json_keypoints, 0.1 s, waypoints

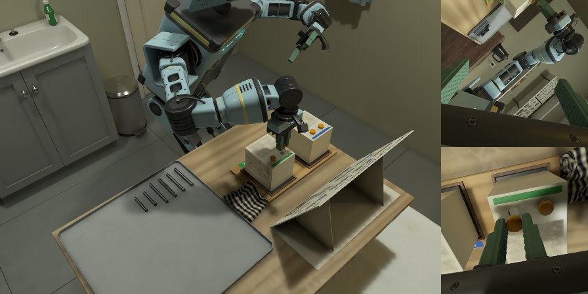R 539 -337 173, 0 0 -100, -32 -95 0, 20. L 417 90 256, -4 -98 -20, 55 -19 81, 110. Base. Camera 840 -1192 1029, -38 61 -69, 86 50 -4
{"right": {"points": [538.5, -337.4, 293.1, 544.9, -318.1, 173.2, 532.1, -355.7, 173.0]}, "left": {"points": [421.3, 207.8, 279.9, 452.6, 78.1, 308.4, 380.9, 102.7, 202.8]}, "base": [0.0, 0.0, 0.000]}

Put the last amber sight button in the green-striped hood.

{"right": {"points": [541.2, -338.3, 273.1, 546.0, -323.6, 153.2, 536.5, -351.7, 153.0]}, "left": {"points": [421.7, 207.3, 279.8, 452.3, 77.4, 308.4, 380.9, 102.4, 202.7]}, "base": [-0.4, -0.7, 0.000]}
